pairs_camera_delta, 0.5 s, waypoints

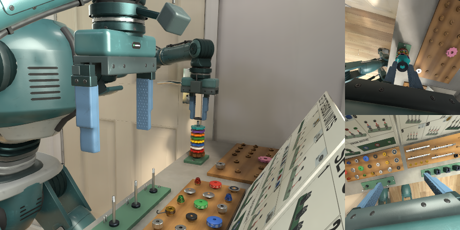R -67 19 380, -2 98 19, -41 16 -90, 110. L 83 2 940, -3 98 19, 91 11 -39, 29. Base. Camera 326, 2 -98 -19

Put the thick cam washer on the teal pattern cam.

R: position x=+0 y=+0 z=+0 | L: position x=+0 y=+11 z=+2 grip=-12 | base forward=+0 left=+0 turn_left=+0.0
